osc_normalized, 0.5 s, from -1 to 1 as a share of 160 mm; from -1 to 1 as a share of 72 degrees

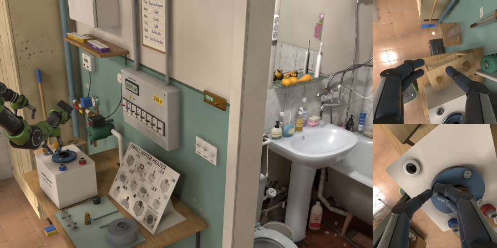R 522 137 237, 1 0 -100, 81 -59 1, 5, tips 0 -13 146, 12 8 147, -12 10 148. L 550 440 321, 31 14 -94, 87 -44 22, 42, tips 0 30 146, 12 -28 146, -12 -29 147. Base. Camera -408 -1610 1207, 68 62 -40, 67 -74 1

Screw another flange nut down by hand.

[0.008, 0.002, 0.000, -0.001, -0.003, -0.774, 1.00, 0.000, 0.134, -0.058, 0.000, -0.070, -0.047, 0.000, -0.084, -0.047, -0.003, -0.001, 0.002, 0.000, 0.000, 0.000, 0.33, 0.000, 0.000, 0.000, 0.000, 0.000, 0.000, 0.000, 0.000, 0.000, 0.000, 0.000, 0.000]
